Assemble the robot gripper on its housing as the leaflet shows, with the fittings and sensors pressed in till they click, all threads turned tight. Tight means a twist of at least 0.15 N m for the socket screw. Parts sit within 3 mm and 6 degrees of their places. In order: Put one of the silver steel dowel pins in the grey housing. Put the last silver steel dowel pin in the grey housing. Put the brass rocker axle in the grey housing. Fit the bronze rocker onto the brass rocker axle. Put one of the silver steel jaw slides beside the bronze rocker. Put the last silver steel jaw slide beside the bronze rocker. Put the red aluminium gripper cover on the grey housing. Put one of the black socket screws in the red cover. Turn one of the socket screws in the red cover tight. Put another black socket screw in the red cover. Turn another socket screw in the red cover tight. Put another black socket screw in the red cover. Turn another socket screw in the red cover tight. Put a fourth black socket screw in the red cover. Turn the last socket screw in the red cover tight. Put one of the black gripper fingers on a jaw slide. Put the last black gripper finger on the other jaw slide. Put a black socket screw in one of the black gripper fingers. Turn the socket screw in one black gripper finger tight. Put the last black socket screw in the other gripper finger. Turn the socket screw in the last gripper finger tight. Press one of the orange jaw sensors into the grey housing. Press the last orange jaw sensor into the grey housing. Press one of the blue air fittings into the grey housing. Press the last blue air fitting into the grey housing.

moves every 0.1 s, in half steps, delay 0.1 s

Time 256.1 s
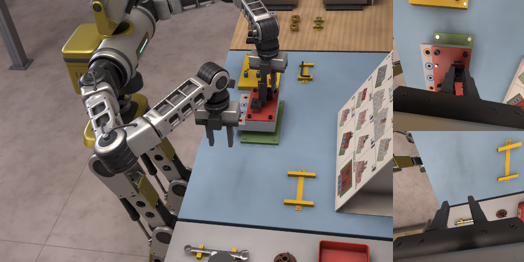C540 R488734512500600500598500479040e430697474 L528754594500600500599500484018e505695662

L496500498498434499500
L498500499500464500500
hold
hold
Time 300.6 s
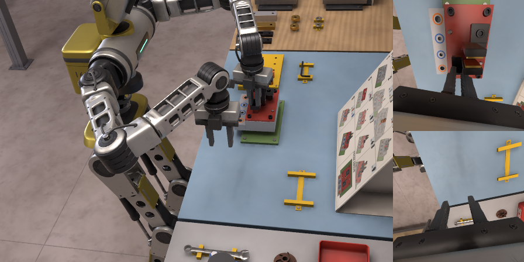C540 R488734512500600500598500479040e430697474 L515754577500600500579500438012e506696649

L498500506501620503500e500500504
L498500506502616501500
L498500504500594500500
L499500502500558500510
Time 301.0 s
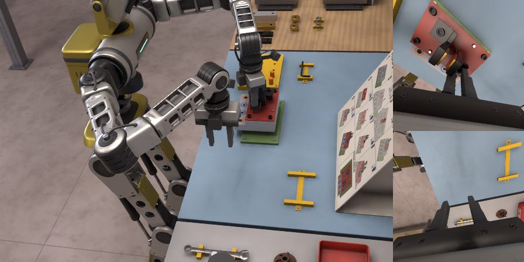C540 R488734512500600500598500479040e430697474 L514754578500600500505500400012e506696650

L501500498500486500506
L500500496500418500500
L502500496500386500500
L502500494500380500500
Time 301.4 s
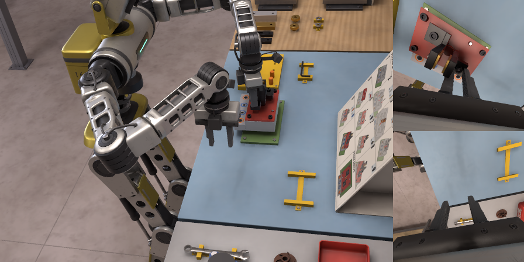C540 R488734512500600500598500479040e430697474 L514754578500600500528500404018e506696649

L504500495500380500500
L504500495500380500500e499490493
L505500498501380498500
L504500500501384498500
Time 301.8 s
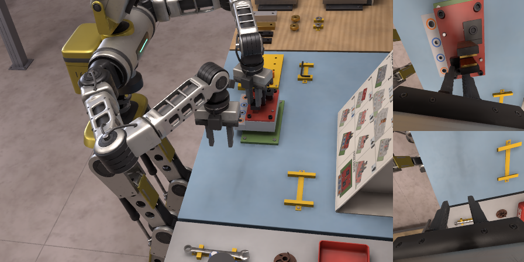C540 R488734512500600500598500479040e430697474 L515754577500600500592500462018e506694648

L504500500498406499500
L504500500498442499482
L500500500500514500500
L496500500500582500500
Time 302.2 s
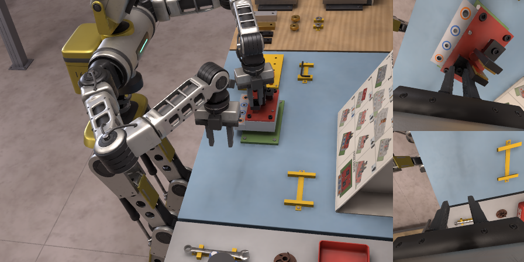C540 R488734512500600500598500479040e430697474 L516754577500600500599500516012e506694648

L493500501500614500500
L495500502500620500500
L495500502502620501500
L496500505502620501500
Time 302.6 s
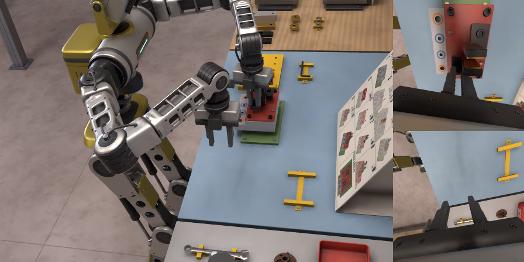C540 R488734512500600500598500479040e430697474 L515754577500600500579500438012e506696649

L498500506499620502500
L498500506501616503500e500500504
L498500504502594501500
L499500502500560500510
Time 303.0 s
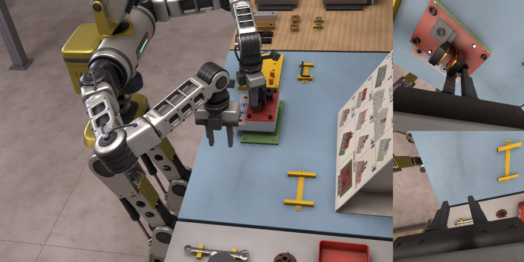C540 R488734512500600500598500479040e430697474 L514754578500600500505500400012e506696650

L501500498500486500505
L502500496500418500500
L502500496500386500500
L502500494500380500500
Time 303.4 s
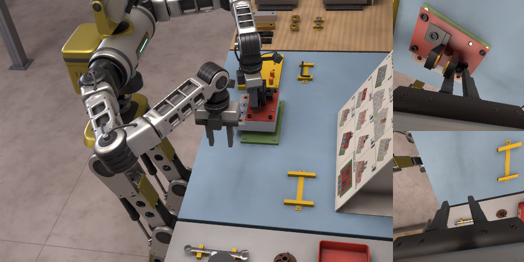C540 R488734512500600500598500479040e430697474 L514754578500600500528500404017e506696649

L504500495501380498500
L504500495501380498500
L505500498498380499500e499488497
L504500500498384499500
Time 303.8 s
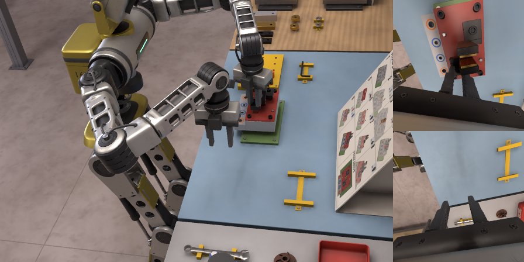C540 R488734512500600500598500479040e430697474 L515754577500600500592500462017e506695648

L504500500500406500500
L503500499500442500483
L500500500500514500500
L496500500500582500500
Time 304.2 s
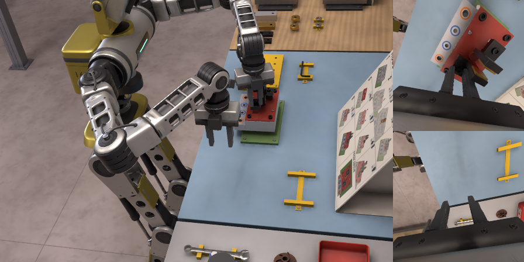C540 R488734512500600500598500479040e430697474 L516754577500600500599500516012e506694648

L495500502500614500500
L495500502500620500500
L496500505500620500500
L496500505500620500500
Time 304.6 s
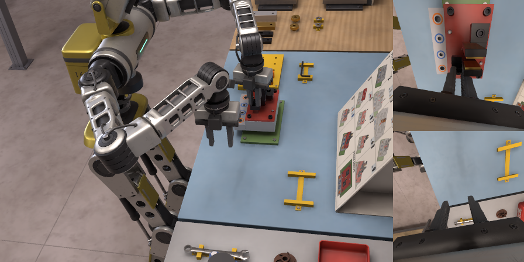C540 R488734512500600500598500479040e430697474 L515754577500600500579500438012e506696649

L498500506502620501500
L498500504502616501500
L498500504500594500500
L499500502500558500510
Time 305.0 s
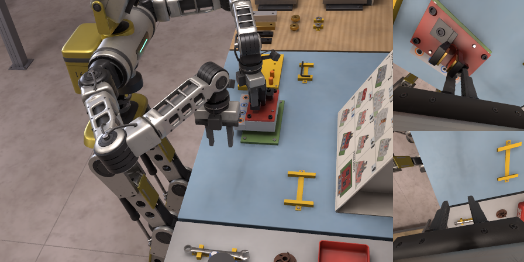C540 R488734512500600500598500479040e430697474 L514754578500600500505500400012e506697650

L501498498500486500505
L502500496500418500500e499488493
L502500496500386500500
L502500494500380500500
